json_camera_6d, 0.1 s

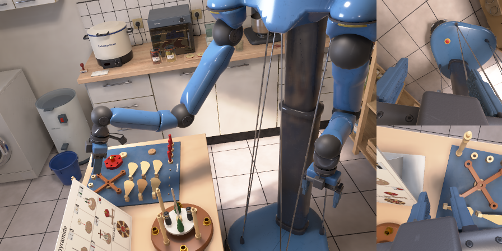R -357 162 1213, -22 87 43, -38 -48 79, 34. L 458 245 1086, 13 81 57, -75 -29 59, 94. Base. Camera 1008, -14 -81 -57
{"right": {"position": [-0.357, 0.162, 1.213], "rotation": [-0.899, -0.010, -0.438, -0.379, -0.485, 0.789], "gripper": 0.034}, "left": {"position": [0.458, 0.245, 1.086], "rotation": [-0.648, 0.507, -0.568, -0.749, -0.294, 0.594], "gripper": 0.094}, "base": [0.000, 0.000, 0.000]}

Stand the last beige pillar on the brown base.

{"right": {"position": [-0.402, 0.172, 1.236], "rotation": [-0.916, -0.044, -0.400, -0.323, -0.510, 0.797], "gripper": 0.034}, "left": {"position": [0.457, 0.245, 1.086], "rotation": [-0.648, 0.508, -0.567, -0.749, -0.293, 0.594], "gripper": 0.094}, "base": [0.000, 0.000, 0.000]}
